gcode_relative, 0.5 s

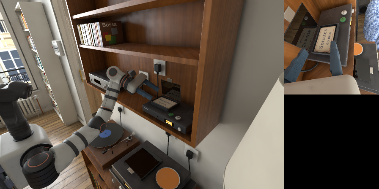R 545 -246 582, 34 -82 -46, -94 -33 -12, 70. Camera 130 -689 892, 57 69 -44, 75 -66 -7

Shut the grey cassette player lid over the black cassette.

G91 G1 X13.9 Y-3.6 Z3.9 A-0.1 B1.7 C11.7 S86.2
